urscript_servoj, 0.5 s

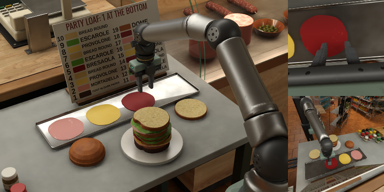R joints 106 54 28 67 -25 65 13, 27 -654 61, 0 0 -100, -100 1 0, 37. Torso joints 511. Camera 820 605 1070, -43 -69 -58, -84 53 -1
servoj([1.8478, 0.9431, 0.4898, 1.1718, -0.4363, 1.1288, 0.2293])
rq_move(170)
set_torso([0.511])

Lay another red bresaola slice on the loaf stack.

servoj([1.8411, 0.9610, 0.4789, 1.1760, -0.4410, 1.1011, 0.2326])
